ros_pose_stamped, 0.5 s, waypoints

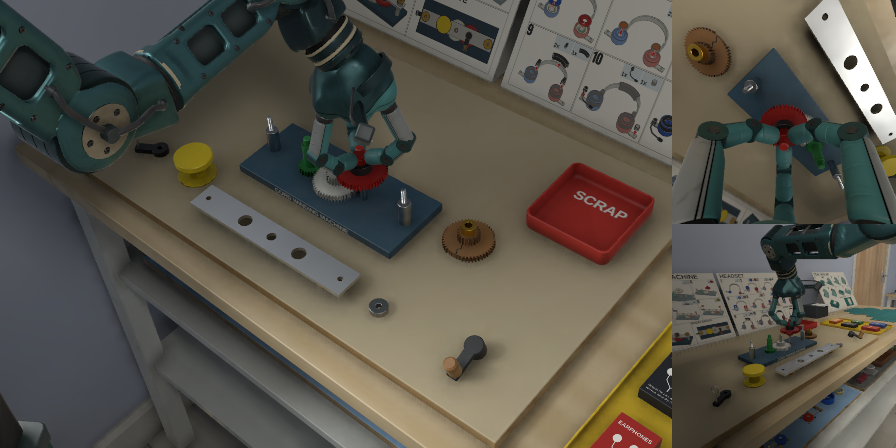R 405 -291 91, 0 -1 -100, 24 97 -1, 11, tips 0 -15 136, 12 7 136, -11 6 136. Base. Camera -441 -454 894, 67 16 -72, 13 -99 -9
pose: {position: {x: 0.4053, y: -0.2915, z: 0.0911}, orientation: {x: 0.123, y: 0.992, z: -0.003, w: 0.002}}
gripper: {position: 0.0111}
thumb: {thumb_x: 0.0000, thumb_y: -0.0146, thumb_z: 0.1357}
index: {index_x: 0.0123, index_y: 0.0071, index_z: 0.1362}
middle: {middle_x: -0.0111, middle_y: 0.0064, middle_z: 0.1362}
base: {forward: 0.0000, left: 0.0000, turn_left: 0.000}

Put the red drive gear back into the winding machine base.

pose: {position: {x: 0.4052, y: -0.2914, z: 0.0672}, orientation: {x: 0.123, y: 0.992, z: -0.003, w: 0.003}}
gripper: {position: 0.0000}
thumb: {thumb_x: 0.0000, thumb_y: -0.0103, thumb_z: 0.1335}
index: {index_x: 0.0068, index_y: 0.0021, index_z: 0.1317}
middle: {middle_x: -0.0064, middle_y: 0.0028, middle_z: 0.1326}
